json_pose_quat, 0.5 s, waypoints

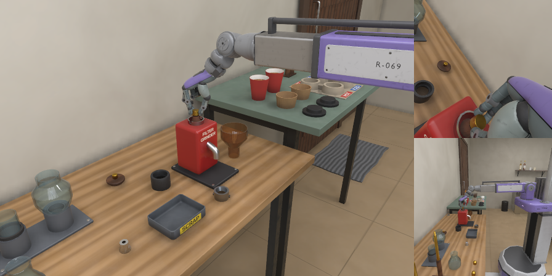R 763 -104 212, -1 -1 -100, 98 18 -1, 13, tips 15 33 122, 24 62 123, 6 60 123, -8 28 64, -17 31 56. Base. Camera 241 734 620, 45 -77 -46, -87 -49 -3
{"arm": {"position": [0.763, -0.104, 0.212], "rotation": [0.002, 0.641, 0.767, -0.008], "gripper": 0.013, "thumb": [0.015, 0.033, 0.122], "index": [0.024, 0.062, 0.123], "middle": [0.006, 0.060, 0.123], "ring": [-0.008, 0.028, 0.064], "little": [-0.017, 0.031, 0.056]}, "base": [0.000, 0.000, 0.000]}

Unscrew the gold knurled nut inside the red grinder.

{"arm": {"position": [0.762, -0.103, 0.212], "rotation": [0.001, 0.122, 0.993, -0.002], "gripper": 0.000, "thumb": [0.015, 0.040, 0.119], "index": [0.023, 0.057, 0.122], "middle": [0.006, 0.055, 0.120], "ring": [-0.008, 0.029, 0.063], "little": [-0.017, 0.031, 0.057]}}
